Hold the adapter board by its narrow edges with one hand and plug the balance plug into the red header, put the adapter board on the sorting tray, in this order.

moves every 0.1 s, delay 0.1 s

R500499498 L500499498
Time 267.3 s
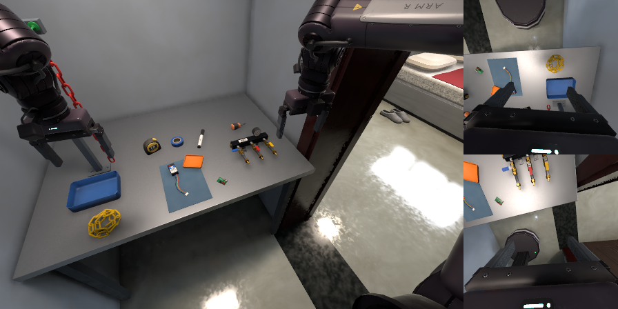C545 R550589363500600500597500524110e589508299 L409589337500600500403500475110e400508262

R500501498 L500501498
R500507499e496508503 L500507499e502509504
R500514499e496516503 L500514499e503517504
R500520499e496521503 L500520499e502522504
R500524499e497522503 L500525499e501523504
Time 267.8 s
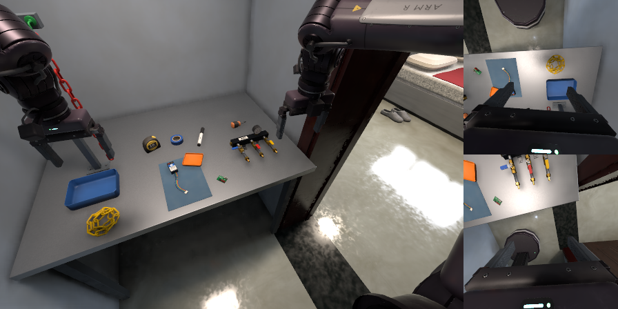C545 R550590364500600500597500524110e589509300 L409589338500600500403500476110e400509263

R500524498e498523503 L500525498e501523504
R500521498e497522503 L500521498e501522503
R500518498e496520503 L500518498e502521503
R500518499e496520502 L500518498e502521503
R500520499e497521503 L500520499e502522504
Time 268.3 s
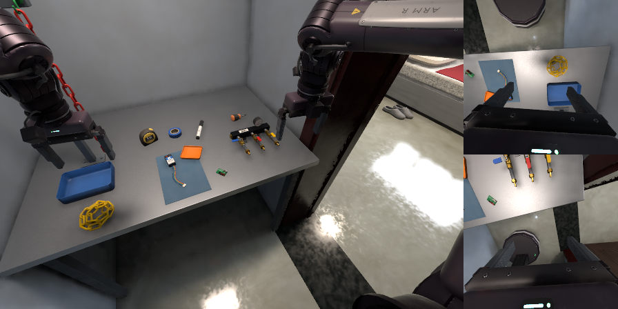C545 R550591363500600500597500524110e589509300 L409590337500600500403500476110e400509263

R500520499e497521503 L500520499e502521504
R500518499e497520502 L500518499e502520503
R500518499e497520502 L500518499e502520503
R500517498e497519502 L500518498e502520503
R500516498e496519502 L500517498e503520503
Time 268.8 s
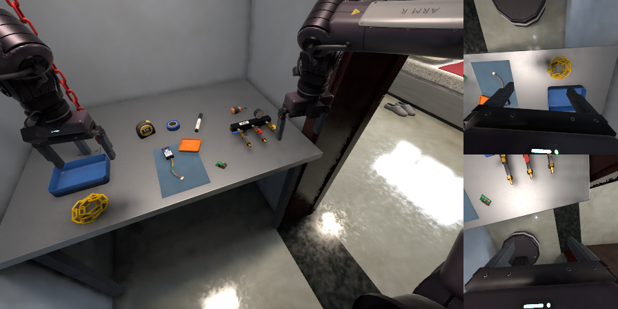C545 R550591363500600500597500524110e590509300 L409591337500600500403500476110e400509263

R500512499e495517501 L500512499e504518502
R500506499e496510501 L500505499e504511503
hold
hold
hold
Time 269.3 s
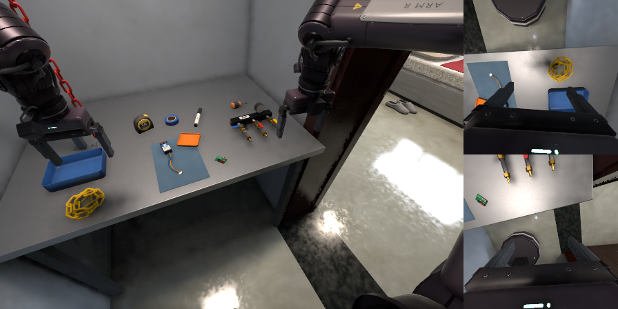C545 R550589364500600500597500524110e589508300 L409588338500600500403500476110e400508263

hold
hold
R500499499
R503498499501499500500
R506496500501499501500
R510494501502498502500
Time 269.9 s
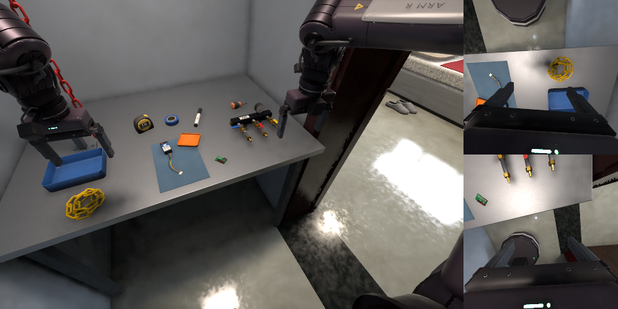C545 R552588364499600500597501525110e590508299 L409589338500600500403500476110e401508263

R513493501502497502500
R516493501503496503500
R519491502504496504500
R522491501504495504500
R523491501504494504500
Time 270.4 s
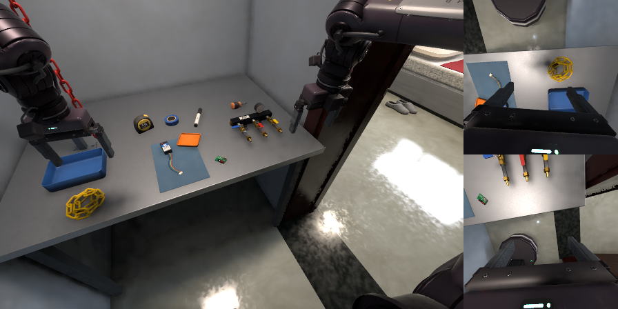C545 R561584365493600506594505533110e599509293 L409589338500600500403500476110e400508263

R524491500505493505500e517503485
R524492499506492506500e520505482
R524493498507490507500e522510482
R524496497508489507500e522514482
R521498497509488507500e522518481
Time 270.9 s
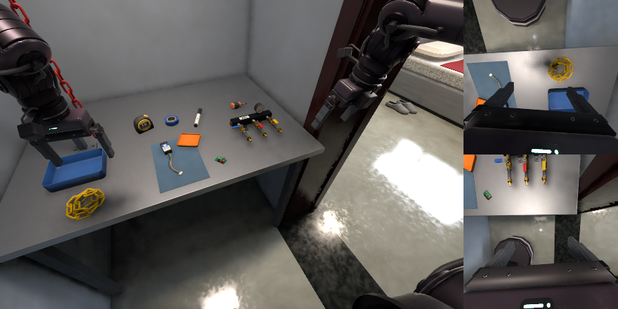C545 R574581365479597515586511549110e611515282 L409589338500600500403500476110e400509263

R517500497510486508500e522522482
R512503496511485509500e521526484
R506506496512484509500e520530484
R499508498514482509500e517534487
R491508499516480510500e514537490
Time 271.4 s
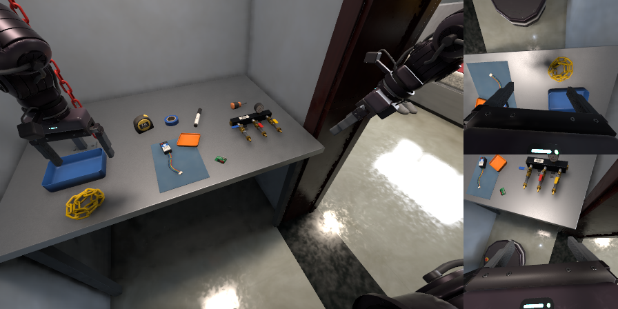C545 R579583365457586526565510575110e623531272 L409589338500600500403500476110e400509263

R482509500517479510500
R474509501518478510500
R466509502518479511500
R459509502518480511500e497542507
R454510501516481511500e492544515
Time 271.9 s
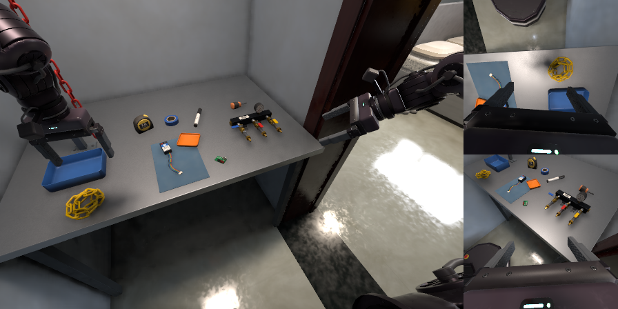C545 R564589367430565529530490595110e625555272 L409589338500600500403500476110e400509263

R448512500513482511500
R445517498508483510500
R443519496503485509500e478531530
R442520493499486508500e476523531
R442521490498486506500e474517532
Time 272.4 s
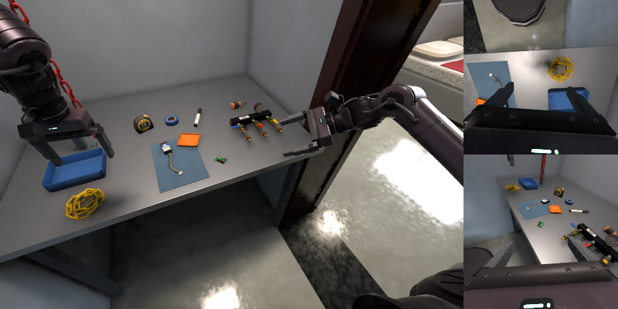C545 R534599366413547511503482598110e616572285 L409589338500600500403500476110e400509263

R442520487498485503500e472511532
R443518484498485501500e470506534 L500500498
R444515482498484499500e467501534
R446514481500484497500e465496534
R451513480502484495500e465491532
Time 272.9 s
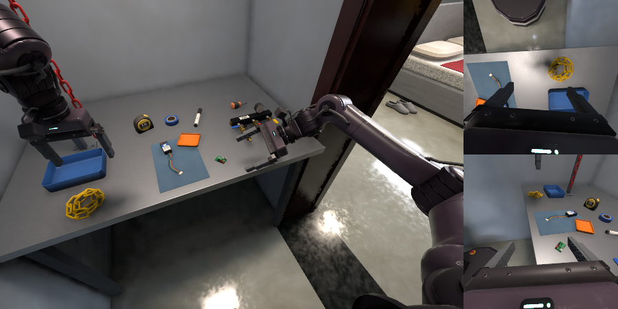C545 R503608358413546483473485595110e600575303 L409589337500600500403500476110e400508263

R457512480503484493500e464486530
R463512481504484492500e463482528
R469512483506485491500e464478526
R476511487507486489500e464475522
R483509491508487488500e464473520
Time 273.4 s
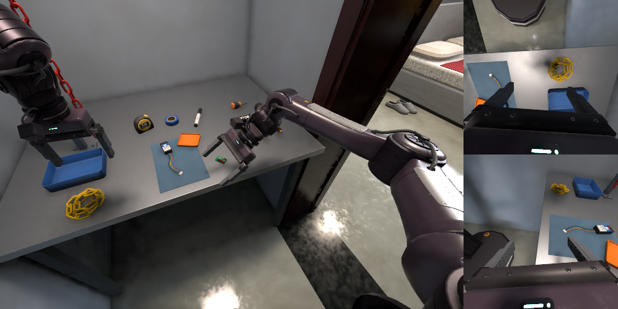C545 R484616349430561464444484581110e582564317 L409589337500600500403500476110e400509263

R490509496509488487500e465472515
R496507501509489487500e466468512
R501505505510491487500e470468508
R505502509511492487500e472470506
R509499512511492487500e471471503
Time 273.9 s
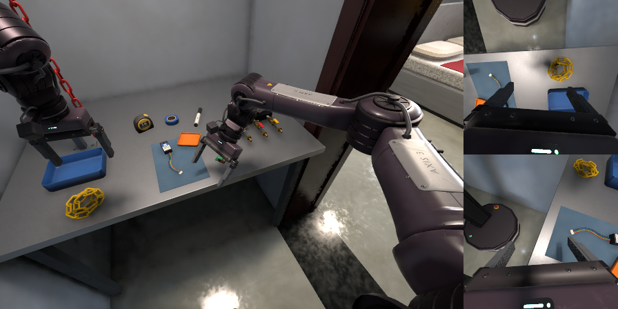C545 R482619351455582465426487566110e567548322 L409589337500600500403500476110e401508263

R511497515511493487500e473472501
R513494517511495488500e474472498
R514492518510496488500e476476497
R515491518509496489500e477480496
R514490517509496490500e479482495
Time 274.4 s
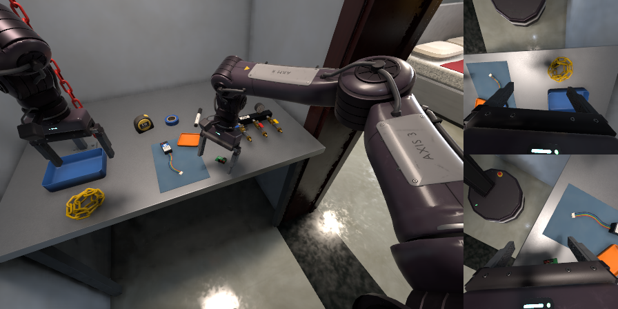C545 R489616361478595478417494556110e555534321 L410589337500600500403500476110e401508263

R514489516508497492500e482484495
R513488514507498493500e484485495
R512489513507498493500
R510490511506498494500
R509491509504499495500
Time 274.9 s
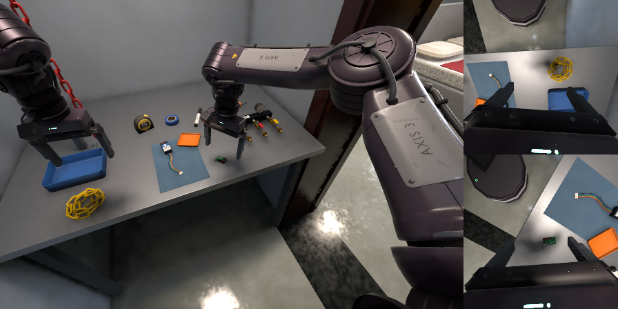C545 R496610369492599490414498551110e549525318 L410589337500600500403500476110e401508263

R507492507503499496500
R505494504503500498500
R503496501502500499500
hold
hold
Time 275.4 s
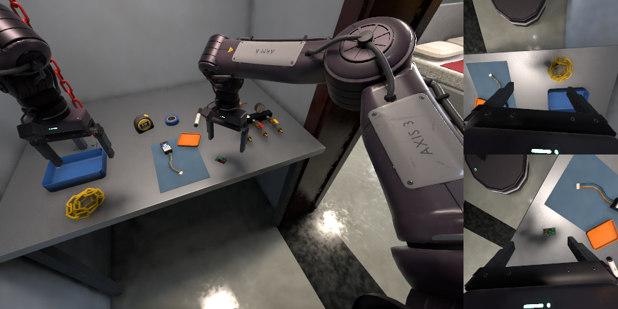C545 R497608372496600494414500550110e547524317 L410589337500600500403500476110e401508263

hold
hold
R502500498
R502500497
R502499497
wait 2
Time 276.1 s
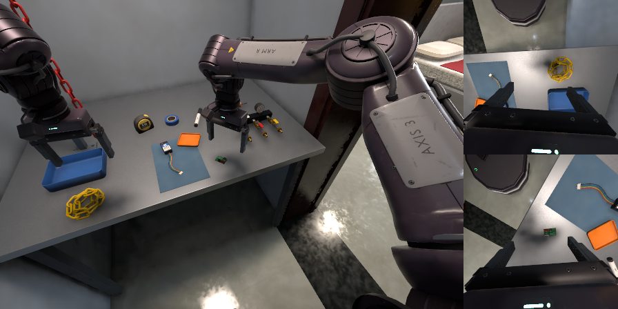C545 R498608372496600494414500550110e548523318 L410589337500600500403500476110e401508263

hold
R501501499500500500494 L503501500500504500490
R501502500500500500488 L507504502500509500481
R500503500 L512507505500516500500
R499504501499500501482 L517510508500523500472
R499505501 L521513510500529500500
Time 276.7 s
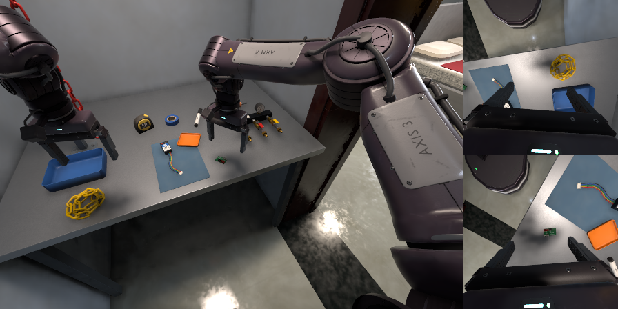C545 R497609372496600494414500550103e547525318 L413591339500600500400500494097e403509266

R500506502499500500490 L523516512501533500482
R499507502 L524516512501534500500
R498507502499499501495 L524516511500534500490
R499506502 L524516511500535500500e514514520
R500506502500500501494 L524516512501535500491e513516520
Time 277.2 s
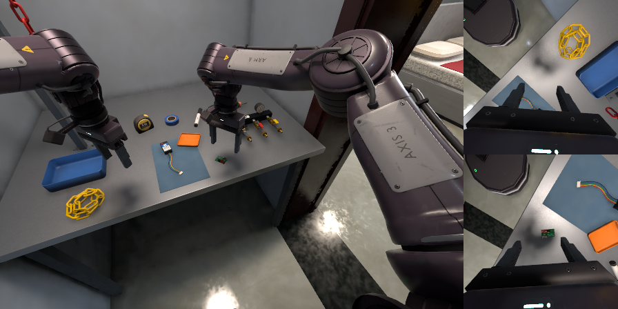C545 R496613374496600492413500550081e544527318 L424600345500600500412500548062e410511272

R498507502 L524516512501534500500e515515519
R498507502499500500494 L524515512500534500490e518515519
R499506501 L523516511500535500500e519517519
R499506502499500501494 L523516511501535500491e519517518
R499506501 L524516512501535500500e521517517
